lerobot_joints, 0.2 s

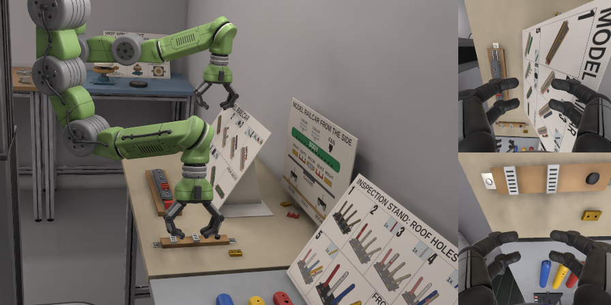R joints 35 -1 18 91 124 123 100, 392 -484 65, -1 -27 -96, 100 -1 -1, 45, tips 18 -31 130, 18 30 131, -18 30 130, -18 -31 130. L joints -20 15 69 29 118 150 -41, 559 27 255, -1 0 -100, 100 2 -1, 46, tips 18 31 131, 18 -31 131, -18 -31 131, -18 31 130. Torso joints 831. Base. Camera 121 -1563 681, 29 90 -33, 96 -27 9
{"right_j1.pos": 34.9, "right_j2.pos": -1.0, "right_j3.pos": 18.1, "right_j4.pos": 90.8, "right_j5.pos": 124.1, "right_j6.pos": 123.1, "right_j7.pos": 99.8, "right_grip.pos": 36, "right_thumb_x.pos": 18.4, "right_thumb_y.pos": -31.0, "right_thumb_z.pos": 130.5, "right_index_x.pos": 18.4, "right_index_y.pos": 30.4, "right_index_z.pos": 130.6, "right_middle_x.pos": -18.4, "right_middle_y.pos": 30.3, "right_middle_z.pos": 130.4, "right_ring_x.pos": -18.4, "right_ring_y.pos": -30.6, "right_ring_z.pos": 130.3, "left_j1.pos": -19.5, "left_j2.pos": 15.0, "left_j3.pos": 68.7, "left_j4.pos": 29.2, "left_j5.pos": 118.4, "left_j6.pos": 150.0, "left_j7.pos": -41.3, "left_grip.pos": 37, "left_thumb_x.pos": 18.4, "left_thumb_y.pos": 31.3, "left_thumb_z.pos": 130.7, "left_index_x.pos": 18.4, "left_index_y.pos": -30.9, "left_index_z.pos": 130.8, "left_middle_x.pos": -18.4, "left_middle_y.pos": -31.3, "left_middle_z.pos": 130.6, "left_ring_x.pos": -18.4, "left_ring_y.pos": 30.7, "left_ring_z.pos": 130.4, "t1.pos": 831.4, "forward.pos": 0.0, "left.pos": 0.0, "turn_left.pos": 0.0}

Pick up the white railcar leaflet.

{"right_j1.pos": 35.0, "right_j2.pos": -1.0, "right_j3.pos": 18.1, "right_j4.pos": 90.8, "right_j5.pos": 124.2, "right_j6.pos": 123.1, "right_j7.pos": 99.7, "right_grip.pos": 36, "right_thumb_x.pos": 18.4, "right_thumb_y.pos": -31.4, "right_thumb_z.pos": 130.1, "right_index_x.pos": 18.4, "right_index_y.pos": 30.2, "right_index_z.pos": 130.6, "right_middle_x.pos": -18.4, "right_middle_y.pos": 29.8, "right_middle_z.pos": 130.6, "right_ring_x.pos": -18.4, "right_ring_y.pos": -30.7, "right_ring_z.pos": 130.2, "left_j1.pos": -20.7, "left_j2.pos": 31.9, "left_j3.pos": 55.5, "left_j4.pos": 24.9, "left_j5.pos": 120.9, "left_j6.pos": 146.8, "left_j7.pos": -37.6, "left_grip.pos": 37, "left_thumb_x.pos": 18.4, "left_thumb_y.pos": 31.1, "left_thumb_z.pos": 129.9, "left_index_x.pos": 18.4, "left_index_y.pos": -31.2, "left_index_z.pos": 130.3, "left_middle_x.pos": -18.4, "left_middle_y.pos": -31.8, "left_middle_z.pos": 129.9, "left_ring_x.pos": -18.4, "left_ring_y.pos": 30.5, "left_ring_z.pos": 130.4, "t1.pos": 831.5, "forward.pos": 0.1, "left.pos": 0.0, "turn_left.pos": 0.0}
